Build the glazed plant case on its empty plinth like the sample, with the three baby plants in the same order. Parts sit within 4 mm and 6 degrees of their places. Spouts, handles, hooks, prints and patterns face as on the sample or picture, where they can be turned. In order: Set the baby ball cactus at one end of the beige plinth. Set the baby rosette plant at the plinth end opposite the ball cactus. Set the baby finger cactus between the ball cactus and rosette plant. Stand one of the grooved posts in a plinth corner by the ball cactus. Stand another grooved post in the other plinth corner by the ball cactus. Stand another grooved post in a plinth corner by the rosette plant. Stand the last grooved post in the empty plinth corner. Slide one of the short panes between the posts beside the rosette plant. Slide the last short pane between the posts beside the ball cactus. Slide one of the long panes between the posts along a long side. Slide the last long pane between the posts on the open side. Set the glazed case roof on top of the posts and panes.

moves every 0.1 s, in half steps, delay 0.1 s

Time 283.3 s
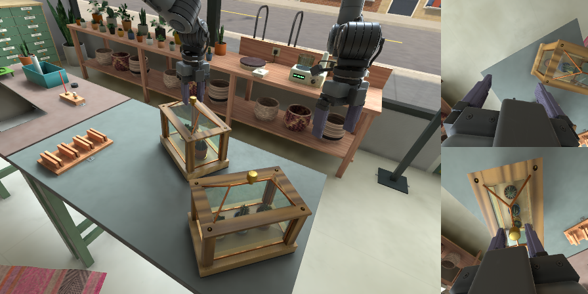C538 R485596427500600500415500447044e418491416 L581582371506599485407500464094e611545462

R500476500
R499462498
R500448500500500500540
R500438500501500502540
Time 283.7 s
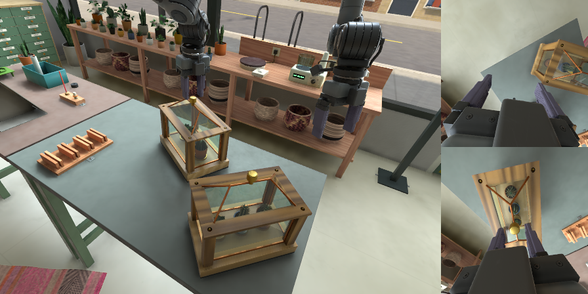C538 R485589427500600500415500447044e418489416 L581582371506599485407500464094e611545462

R499432498501500502540e501464482
R499440498500500500540e501464484
R498454501500502500540
R501470502500500500539
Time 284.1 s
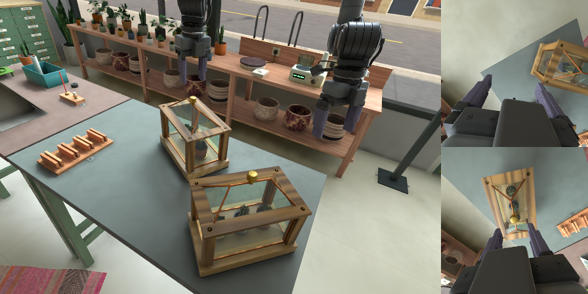C538 R485576427500600500415500447062e417482413 L581582371506599485407500464094e611544463

R502482499
R500492500
R500498500
hold
